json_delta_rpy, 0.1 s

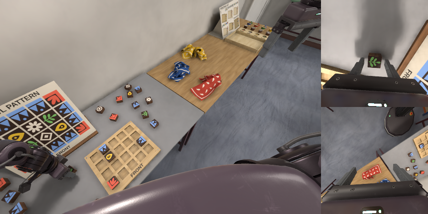R 395 -499 1283, 0 0 -100, 0 100 0, 110. L 360 370 834, 0 1 -100, 72 70 0, 60. Base. Camera 124 -21 1515, 56 -17 -81, -28 -96 0

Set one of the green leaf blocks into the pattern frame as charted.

{"left": {"position": {"x": -0.4, "y": -0.6, "z": -2.5}, "rotation": {"roll": -0.1, "pitch": -0.3, "yaw": 0.0}, "grip": 0.26}}
